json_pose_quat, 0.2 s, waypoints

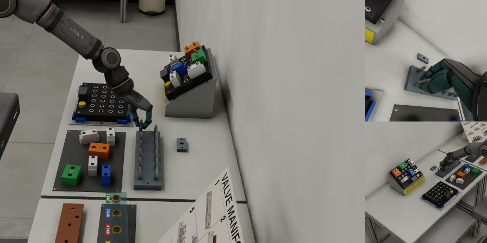R 569 5 56, 0 0 -100, 91 -42 0, 3, tips 12 31 104, 17 48 106, 3 45 105. Base. Camera 568 -1222 880, 8 83 -55, 100 -5 8
{"arm": {"position": [0.569, 0.005, 0.056], "rotation": [0.000, -0.843, -0.538, -0.002], "gripper": 0.003, "thumb": [0.012, 0.031, 0.104], "index": [0.017, 0.048, 0.106], "middle": [0.003, 0.045, 0.105]}, "base": [0.000, 0.000, 0.000]}

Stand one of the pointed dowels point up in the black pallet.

{"arm": {"position": [0.554, 0.047, 0.076], "rotation": [0.021, -0.843, -0.538, -0.003], "gripper": 0.000, "thumb": [0.013, 0.036, 0.103], "index": [0.018, 0.045, 0.104]}, "base": [0.000, 0.000, -0.001]}
